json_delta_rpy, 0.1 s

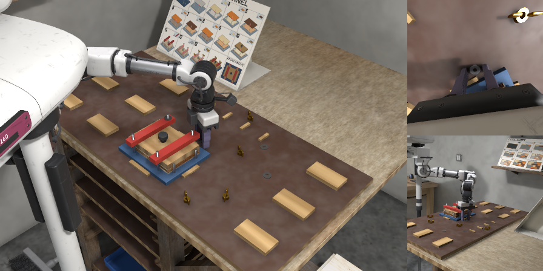R 669 -236 904, -1 0 -100, -68 -74 0, 34. Base. Camera -378 -644 1837, 72 28 -63, 36 -93 0

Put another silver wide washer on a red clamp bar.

{"arm": {"position": {"x": 0.1, "y": 0.2, "z": -1.0}, "grip": 0.17}}
